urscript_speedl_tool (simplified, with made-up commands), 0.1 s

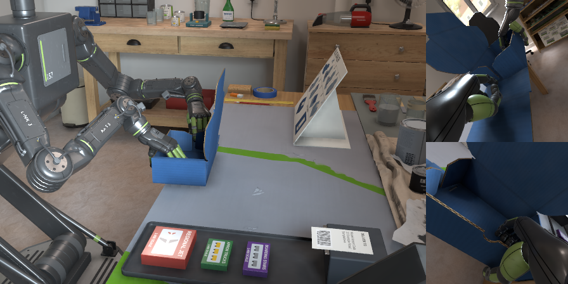R -133 591 1215, 9 100 -1, 98 -9 -15, 63, tips 15 9 124, 21 88 125, 4 85 124, -12 80 121, -28 82 110. L -56 597 1467, 8 93 -37, -19 38 91, 0, tips 33 -78 95, 29 -109 122, 6 -40 64, -10 -37 59, -22 -37 55. Base. Camera 1324, 0 38 92, 100 0 0

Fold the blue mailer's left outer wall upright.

right: speedl(in_tool([0.000, 0.000, 0.000, 0.00, 0.00, 0.00]), a=5)
right: rq_move(94)
right: set_thumb([0.000, 0.000, 0.000])
right: set_index([0.000, 0.000, 0.000])
right: set_middle([0.000, 0.000, 0.000])
right: set_ring([0.000, 0.000, 0.000])
right: set_little([0.000, 0.000, 0.000])
left: speedl(in_tool([0.085, 0.061, -0.005, 0.41, -0.21, -0.46]), a=5)
left: rq_move(255)
left: set_thumb([0.000, 0.000, 0.000])
left: set_index([0.000, 0.000, 0.000])
left: set_middle([0.000, 0.000, 0.000])
left: set_ring([0.000, 0.000, 0.000])
left: set_little([0.000, 0.000, 0.000])
set_base([0.000, 0.000, 0.00])
